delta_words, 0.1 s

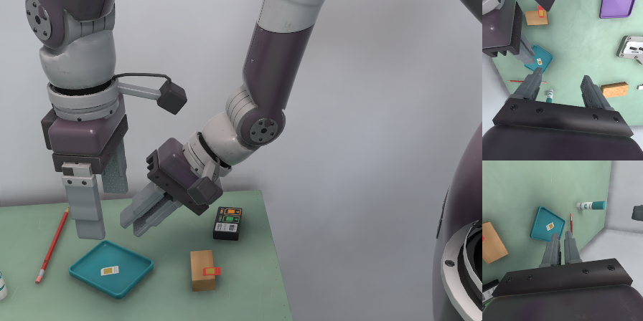R -146 480 599, -74 66 -13, -65 -75 -12, 13. L -157 382 506, 0 100 -1, -11 -1 -99, 76. Camera 572, 0 54 84, 100 0 0

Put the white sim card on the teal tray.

R right 11 up 31 away 2 tipaway 0 L right 0 tipaway 0
